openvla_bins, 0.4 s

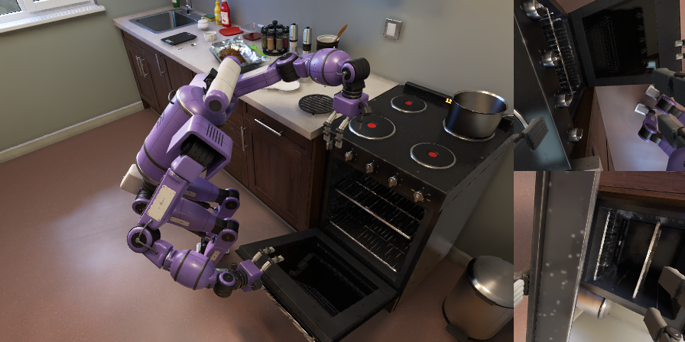R 62 393 1335, 71 -6 70, 31 -87 -39, 128. L 321 -127 1180, 5 76 65, -78 44 -45, 128. Camera 1708, -5 -76 -65

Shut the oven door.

150 61 97 146 143 110 254 128 128 128 128 128 128 255
